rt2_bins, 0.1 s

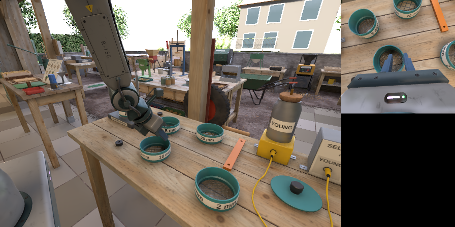R 510 50 105, 57 7 -82, 10 -100 -2, 30. Base. Camera 220 -355 408, 58 71 -40, 77 -64 -1

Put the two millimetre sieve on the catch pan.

0 128 109 127 128 129 120 185 128 128 128
